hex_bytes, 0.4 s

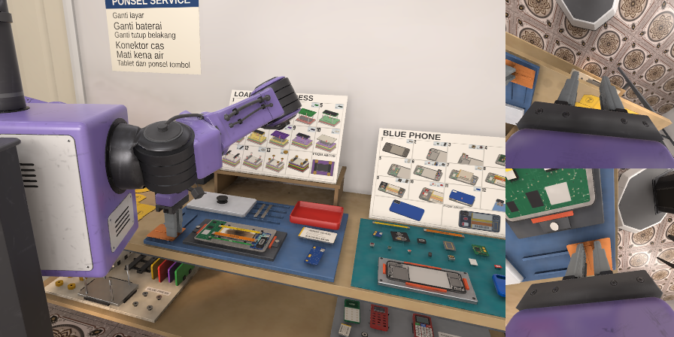R -213 495 924, -1 100 0, -32 0 -95, 18. L -452 386 852, 0 100 0, -100 0 2, 40. Camera 527, 0 32 95, 100 -1 0

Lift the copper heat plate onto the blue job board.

84480473680B7A3800CFB8008018008008007FF924
